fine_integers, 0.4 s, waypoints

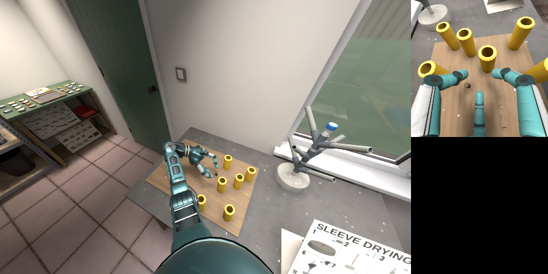R 515 37 113, -21 -69 -69, -61 64 -45, 52, tips 0 -33 152, 30 18 152, -30 17 152. Base. Head 8 43. Camera 112 12 731, 72 10 -68, 14 -99 0
51515,3739,11275,7452,-24381,8984,5211,0,-3343,15228,3047,1759,15227,-2984,1723,15240,0,0,0,1405,7522

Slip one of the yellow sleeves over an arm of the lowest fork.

47604,4387,7889,9850,-17510,8753,5208,0,-3327,15224,2997,1788,15220,-2949,1760,15307,2,0,3,1419,7526
